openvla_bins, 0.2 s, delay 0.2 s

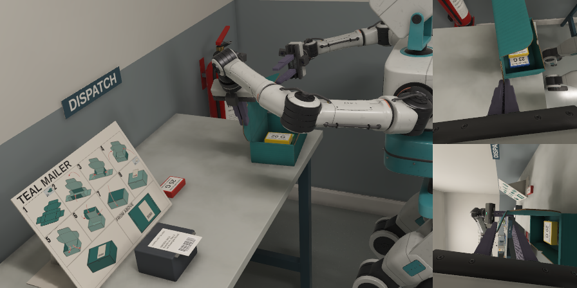R 215 -241 1868, -54 47 -70, 19 88 44, 38. L 87 -74 1677, 24 59 77, 94 7 -34, 2. Base. Camera 1698, -9 -88 -47

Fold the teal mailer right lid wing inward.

127 120 134 170 78 135 89 128 128 128 128 128 128 0 128 128 128
